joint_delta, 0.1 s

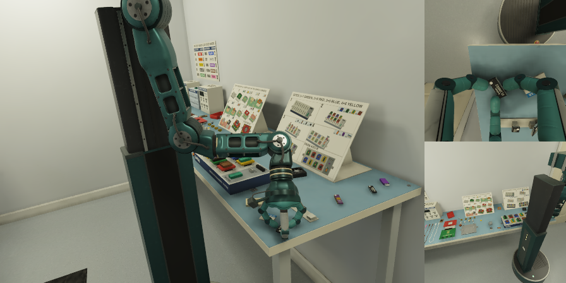R joints -56 3 84 -40 -88 -88, 314 217 0, 0 0 -100, -82 57 0, 30, tips 0 -22 137, 21 12 136, -20 12 137. Torso joints 833. Base. Camera 840 -207 509, -86 39 -32, 44 89 -11

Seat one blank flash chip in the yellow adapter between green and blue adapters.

R500500500500500500490t500503500i496497500m505497500 B500500500
